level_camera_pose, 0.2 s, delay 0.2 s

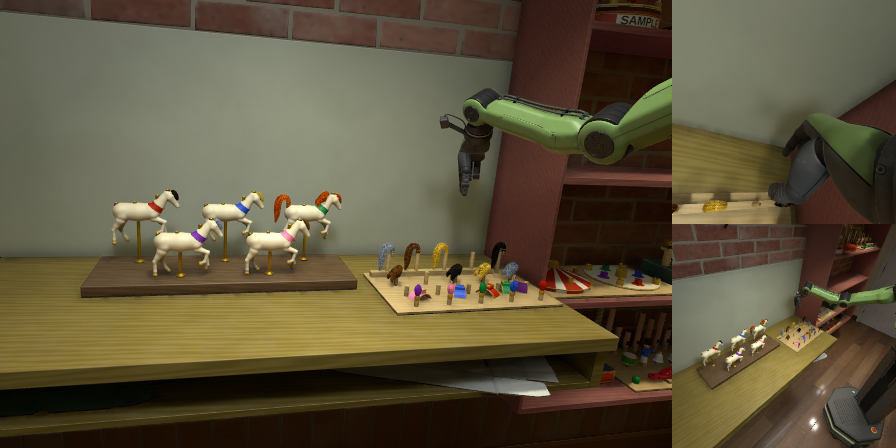R 336 190 1189, 1 100 -8, 19 7 98, 28, tips 15 17 124, 15 76 126, 6 44 74, -10 41 66. Base. Camera 412, 2 25 97, 100 -7 0
R584548547501600492519507598028t500500500i500500500m500500500r500500500 B500500500

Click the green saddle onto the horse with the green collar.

R594564532509600502513496599028
